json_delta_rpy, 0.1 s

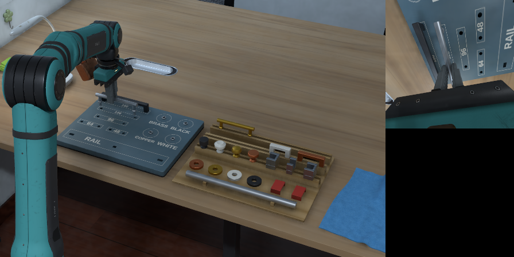R 782 90 825, 0 0 -100, -99 17 0, 11. Camera -801 -661 1935, 78 24 -58, 28 -96 -2

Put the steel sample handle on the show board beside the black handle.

{"arm": {"position": {"x": -0.5, "y": -1.5, "z": -0.7}, "grip": 0.00}}
